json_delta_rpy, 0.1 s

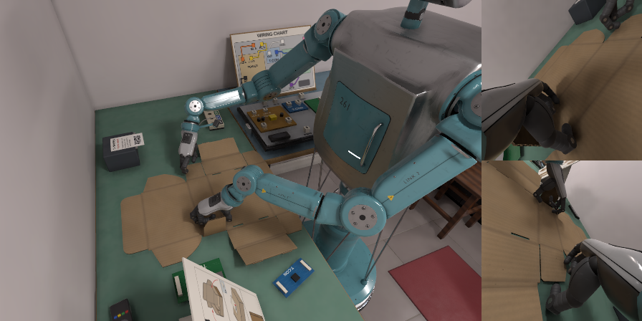R 533 -299 0, 7 8 -99, 60 79 11, 31, tips 16 15 107, 16 79 108, 6 44 74. L 533 -39 -1, 0 -1 -100, -96 27 0, 30, tips 14 -16 107, 16 -78 107, 6 -44 74. Base. Camera 662 467 728, -29 -68 -67, -92 39 1

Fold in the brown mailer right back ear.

{"right": {"position": {"x": -0.1, "y": 2.3, "z": 0.5}, "thumb": {"thumb_x": -1.1, "thumb_y": 0.3, "thumb_z": -0.2}}, "left": {"grip": 0.32, "thumb": {"thumb_x": 1.3, "thumb_y": 0.1, "thumb_z": 0.5}}}
